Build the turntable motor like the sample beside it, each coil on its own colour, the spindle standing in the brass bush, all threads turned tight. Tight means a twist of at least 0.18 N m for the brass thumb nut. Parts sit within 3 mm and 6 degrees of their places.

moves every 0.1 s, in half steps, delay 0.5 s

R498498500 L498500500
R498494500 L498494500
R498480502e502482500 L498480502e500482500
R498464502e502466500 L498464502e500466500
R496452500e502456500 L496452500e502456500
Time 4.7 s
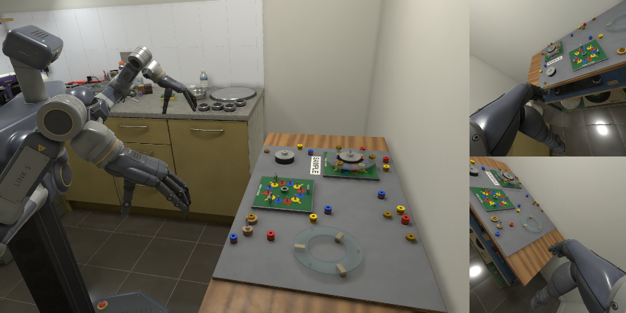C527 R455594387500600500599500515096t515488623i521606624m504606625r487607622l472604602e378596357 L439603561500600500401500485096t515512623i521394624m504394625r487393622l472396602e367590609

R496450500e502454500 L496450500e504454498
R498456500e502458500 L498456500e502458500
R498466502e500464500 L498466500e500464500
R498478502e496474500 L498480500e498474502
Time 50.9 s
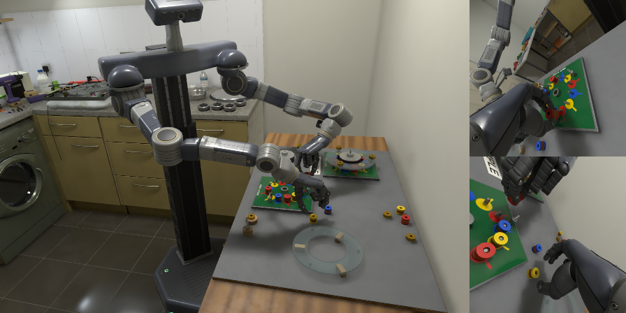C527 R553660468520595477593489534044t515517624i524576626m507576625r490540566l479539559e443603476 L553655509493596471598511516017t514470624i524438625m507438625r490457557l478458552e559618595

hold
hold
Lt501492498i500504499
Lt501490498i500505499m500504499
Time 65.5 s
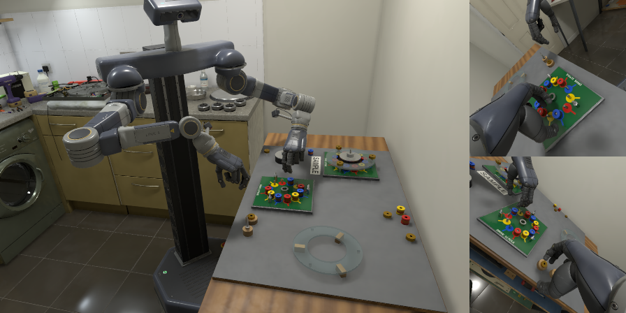C527 R490643482500600500599500485044t515517624i524576626m506577625r490541566l479539560e389592459 L543652524500600500541500591043t515482624i524424625m506424626r490460565l478461559e548617621

B501481561
B501479566
B501478570
B501477573
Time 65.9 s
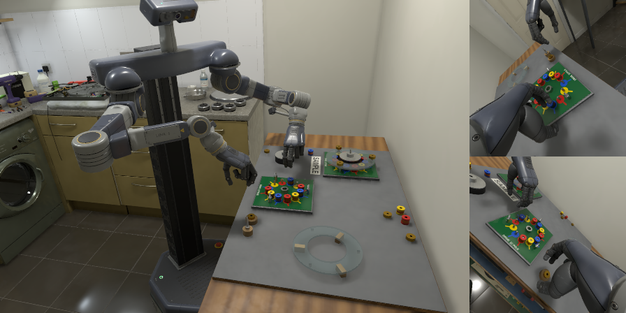C527 R497643488500600500600500499044t515517624i524576626m506577625r490541566l479539560e403592449 L544652537500600500527500596043t515482624i524424625m506424626r490460565l478461559e533617635

B501476576
B501475579
B501475581
B501475581
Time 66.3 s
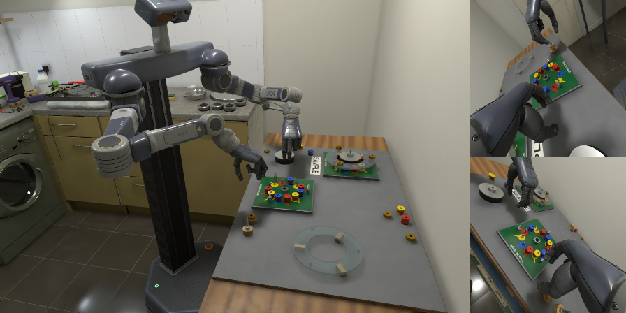C527 R506643496500600500598500519044t515517624i524576626m506577625r490541566l479539560e422592439 L543652553500600500508500600043t515482624i524424625m506424626r490460565l478461559e512617648

B502474582
B502474583
B501474583
B501474582
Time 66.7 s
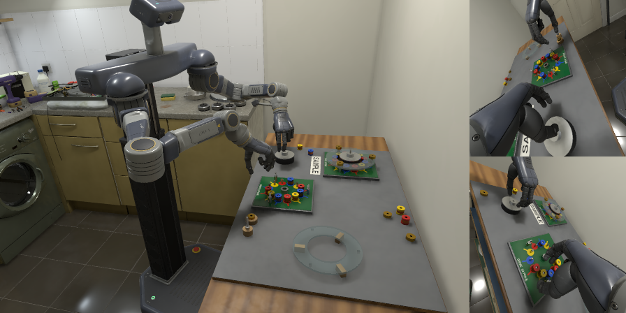C527 R515643509500600500591500541044t515517624i524576626m506577625r490541566l479539560e447592434 L536652573500600500484500599043t515482624i524424625m506424626r490460565l478461559e484617658

B501474581
B502475579
B501476576
B501477573
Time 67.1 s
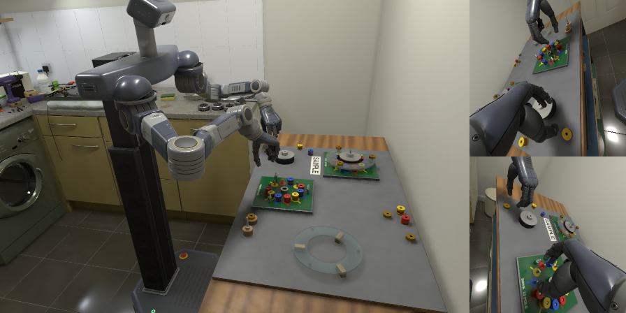C527 R520643524500600500578500563044t515517624i524576626m506577625r490541566l479539560e474592435 L525652592500600500459500591043t515482624i524424625m506424626r490460565l478461559e452617661

B501478570
B501479567
B501481563
B501482558
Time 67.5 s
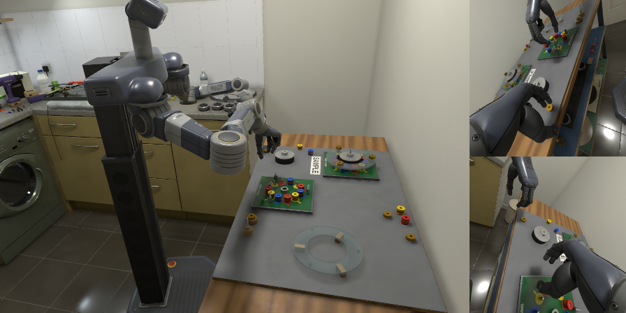C527 R521643538500600500562500579044t515517624i524576626m506577625r490541566l479539560e493592439 L511652605500600500441500580043t515482624i524424625m506424626r490460565l478461559e429617658

B501483552
B500485547
B500487542
B500489536
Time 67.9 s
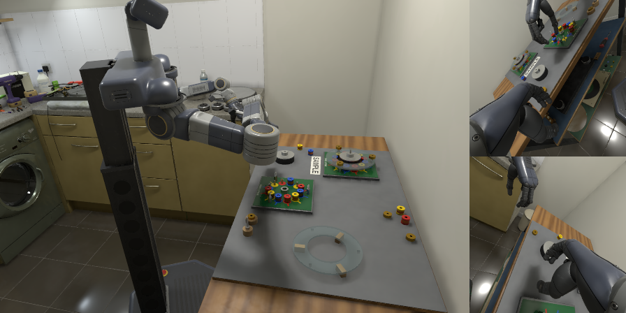C527 R520643552500600500543500590044t515517624i524576626m506577625r490541566l479539560e513592449 L495652615500600500424500565043t515482624i524424625m506424626r490460565l478461559e404617648

B500491530
B500493524
B500494517
B500496510
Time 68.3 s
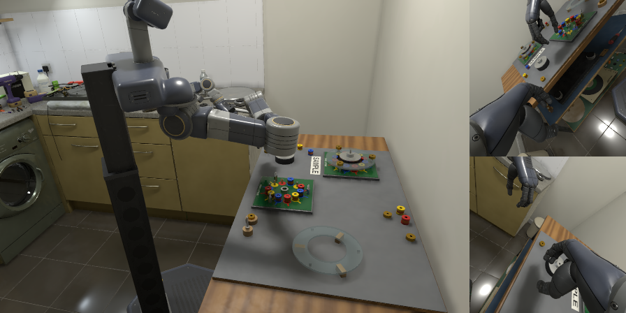C527 R517643563500600500526500596044t515517624i524576626m506577625r490541566l479539560e530592462 L481652621500600500414499551043t515482624i524424625m506424626r490460565l478461559e383617636

hold
hold
hold
hold
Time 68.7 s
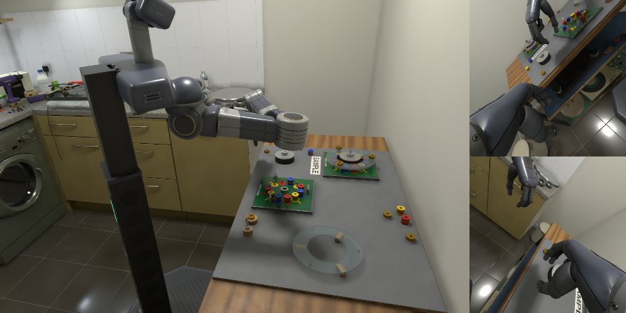C527 R514643568500600500518500598044t515517624i524576626m506577625r490541566l479539560e535592468 L473652623500600500410500543043t515482624i524424625m506424626r490460565l478461559e376617630

R516500482500502498500 L519498492500498500500
R539500460500506496500 L546498485500496500500
R564500439502510496500 L575500479500494500500
R582502425503510494500e472494412 L596500473500492500500
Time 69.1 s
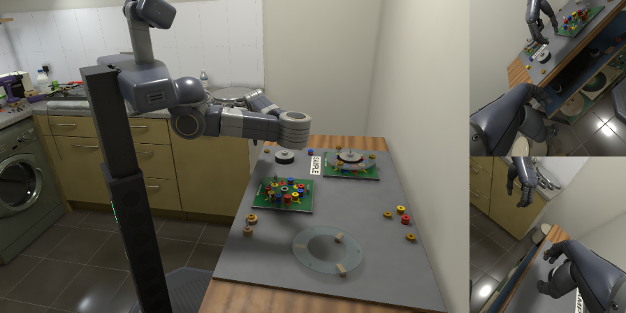C527 R514643569500600500517500599044t515517624i524576626m506577625r490541566l479539560e536592468 L472652623500600500409500542043t515482624i524424625m506424626r490460565l478461559e375617629

R589504416501512494500e465492409 L606502471502492500500
R591504414501512492500e459496419 L610502471502492498500
R591506416501512492500e457502424 L610502471500490498500
R591506416501512492500e457504436 L610504471500490498500
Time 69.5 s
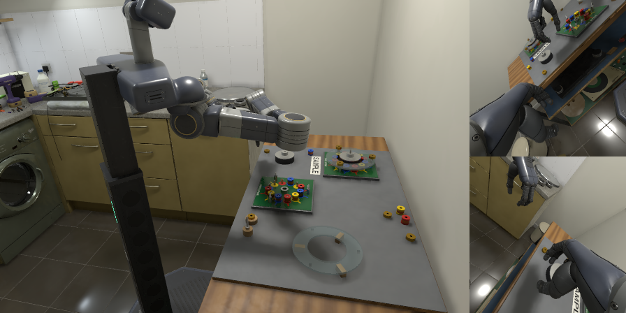C527 R519643563502600500520499598044t515517624i524576626m506577625r490541566l479539560e533593458 L479652621499600500408499540043t515482624i524424625m506424626r490460565l478461559e384617634

R591506416501514492500e460506449 L610506471500492498500
R589508416499514492500e463506455 L610506471500492498500
R589510416499512492500e468508466 L610508473500490498500
R591510416499512492500e473514475 L610508473500490498500
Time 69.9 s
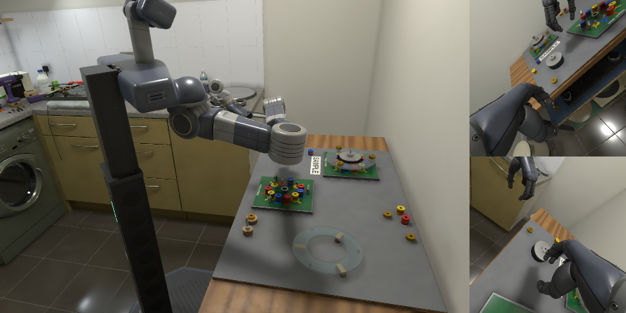C527 R540644545507600501528497596044t515517624i524576626m506577625r490541566l479539560e524592439 L503653615499600500406499534043t515482624i524424625m506424626r490460565l478461559e408614639

R590510418501512492500e478514481 L610510475502490498500
R588512418499512492500e487512490 L608514475502490498500
R588512418499512492500e492516497 L606514474500492496500
R588512420499512492500e500518504 L597516477500492496500
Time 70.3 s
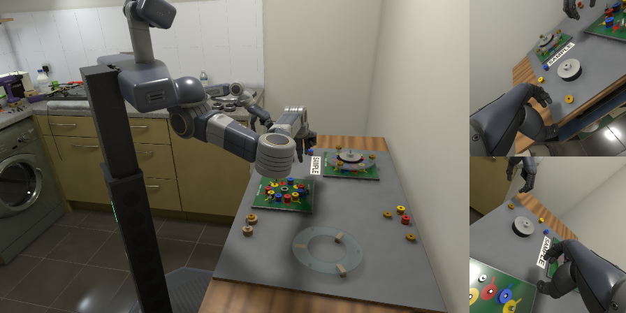C527 R561646527513599500538495593044t515517624i524576626m506577625r490541566l479539560e516594429 L528654609499600500404499528043t515482624i524424625m506424626r490460565l478461559e432611637

R588514420499512492500e503520508 L572514485500492498500
R588516420499512492500e510522515 L548512490
R586516420497512492500e517520522 L523504497
R586518422497512492500e521520529
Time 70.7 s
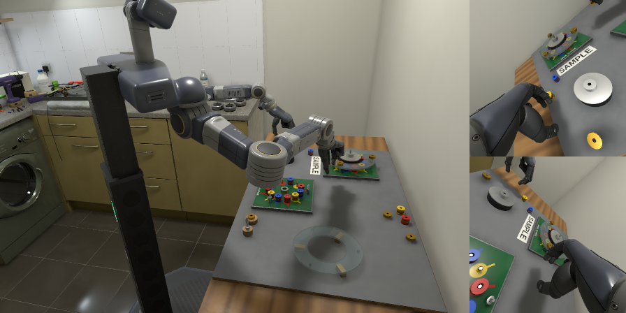C527 R581649508518598499546493589044t515517624i524576626m506577625r490541566l479539560e512597425 L553657603499600500402499521043t515482624i524424625m506424626r490460566l478461559e455608626

R584520423497512492500e528518538
R579524429497510492500e533516544
R563520445499508494500 L496500502
R543514463498506496500
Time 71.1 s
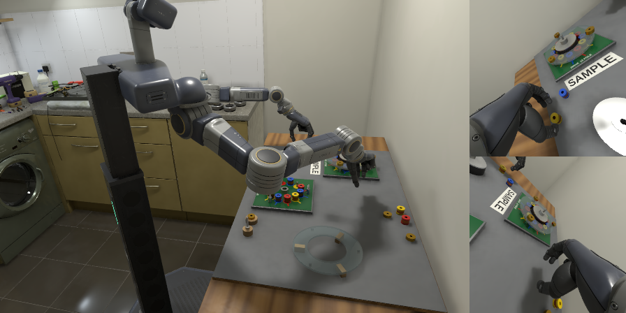C527 R602653490523597497553490584044t515517624i524576626m506577625r490541566l479539560e513601428 L568660599499600500402499517043t515482624i524424625m506424626r490460566l478461559e466606616

R518506482498504496500
hold
hold
hold
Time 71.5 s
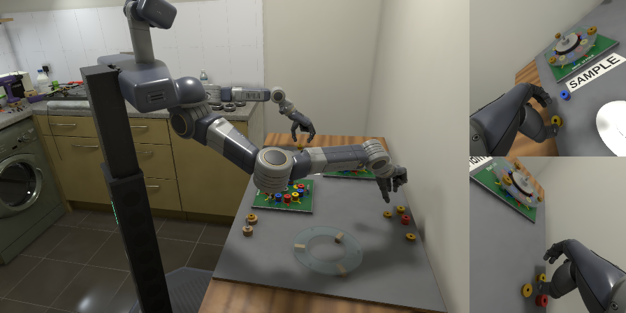C527 R619657475527596493559489580044t515517624i524576626m506577625r490541566l479539560e518604434 L568660599500600500401500517043t515482624i524424625m506424626r490460566l478461559e465606616

R498498500
hold
hold
hold
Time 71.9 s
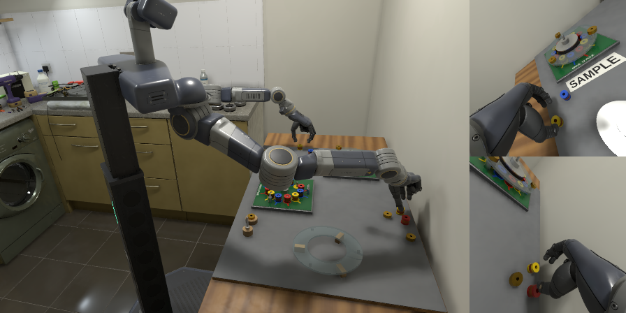C527 R625660469529595492561488578044t515517624i524576626m506577625r490541566l479539560e520605438 L568660599500600500401500517043t515482624i524424625m506424626r490460566l478461559e465606616

hold
hold
R496496503 L496498502
L496498503
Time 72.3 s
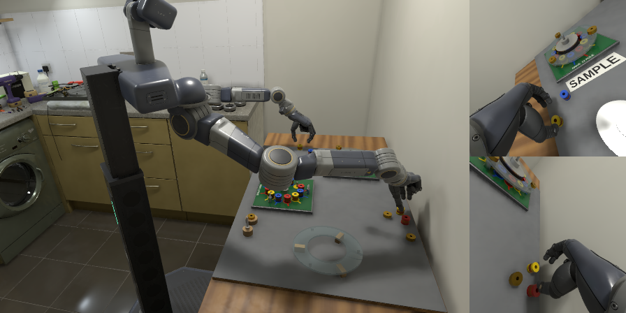C527 R625660469529595492561488578044t515517624i524576626m506577625r490541566l479539560e521605438 L568660599500600500401500517043t515482624i524424625m506424626r490460566l478461559e465606616

R496496503
R496496502
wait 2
L489516507t500493500i500507500m500508499
L482532512t500489500i500512500m500513499
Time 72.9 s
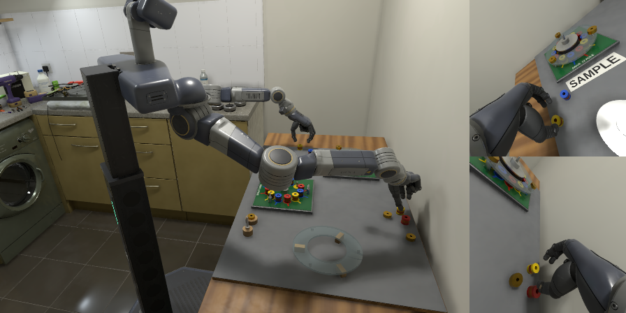C527 R625660470529595492561488578044t515517624i524576626m506577625r490541566l479539560e520605438 L568660599500600500402500517043t515482624i524424625m506424626r490460566l478461559e465606616

L487536510t500489500i499512500m500512499
L494532503t500492500i499505500m500505500
L496518500t500498500i500504500m500503500
L496506500500504500500t500498500i500502500
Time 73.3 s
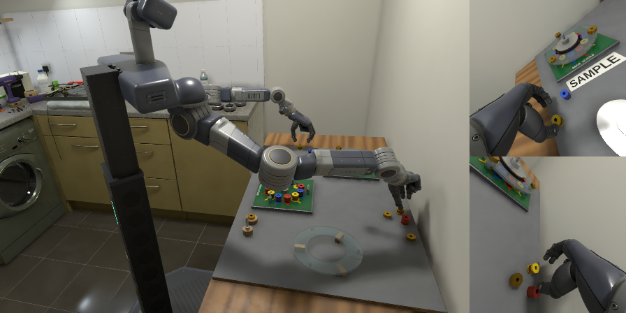C527 R625659470529595492561488578044t515517624i524576626m506577625r490541566l479539560e520605438 L568660599500600500402500517043t515482624i524424625m506424626r490460566l478461559e465606616

Lm500501500l501500500
L496498500500504500500t501492498i499504499m500503499r500500498l501500498
L496498500500504500500t501486496i499506498m500506498r500500497
L496494500500504498500t501485495i499507497m500506497l501500497
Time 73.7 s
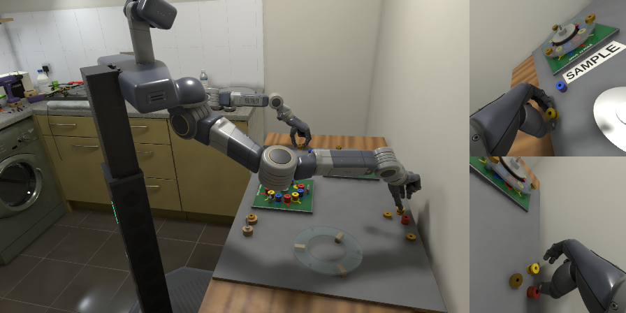C527 R625659470529595492561488578044t515517624i524576626m506577625r490541566l479539560e520605438 L566668601500600500401500517020t515471624i524436625m506436625r490460566l478461559e463610616

L493478493500504498500t501485495i499509497m500508497r500500497
L488458482500504500500t501486496r500500497l501500498e499480512
L477444455500508500500l500500498e494476519
L462440429500512500500r500500497l500500498
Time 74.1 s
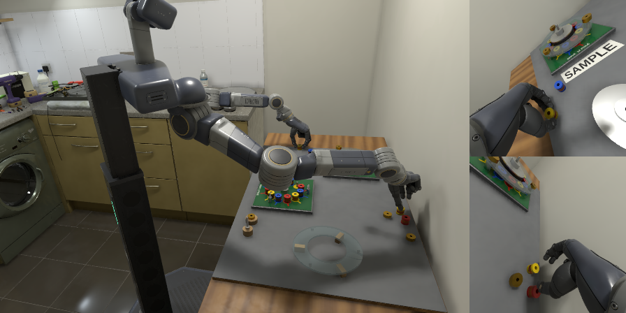C527 R625659470529595492561488578044t515517624i524576626m506577625r490541566l479539560e520605438 L566668601500600500402500521016t515469624i524438625m506438625r490460564l479461558e463610615

L454448410500514500500
L451460401500516500500i498507498m500506498r499499497l500499498
L448472397500518502500t501487496l500499498e502492500
L448480395500518502500t501488497e507492495
